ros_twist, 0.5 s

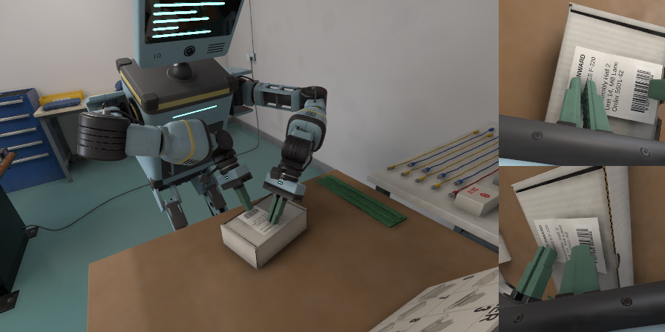R 471 -28 102, 53 5 -84, -84 -8 -54, 0. L 552 -3 89, 6 -53 -85, -100 -9 -1, 5. Base. Camera 1008 -389 575, -72 51 -46, 61 79 -9

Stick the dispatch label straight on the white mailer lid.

right_twist: {linear: {x: 0.007, y: 0.000, z: -0.015}, angular: {x: 0.00, y: 0.00, z: 0.00}}
right_gripper: {position: 0.000}
left_twist: {linear: {x: 0.000, y: 0.000, z: 0.000}, angular: {x: 0.00, y: 0.00, z: 0.00}}
left_gripper: {position: 0.008}
cmd_vel: {linear: {x: 0.000, y: 0.000}, angular: {z: 0.000}}
